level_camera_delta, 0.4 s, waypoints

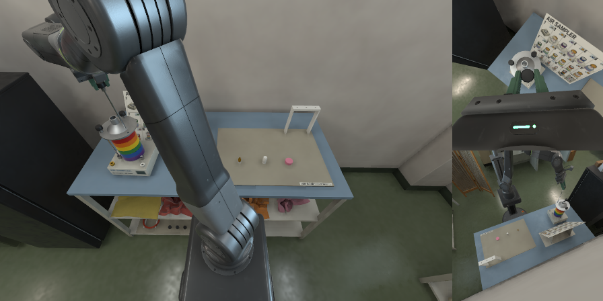R -432 327 584, -36 84 41, 75 0 67, 26. Base. Head 1 49. Camera 1571, 0 76 65, 100 0 0

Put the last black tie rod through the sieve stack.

R501510500499500500491 E499500
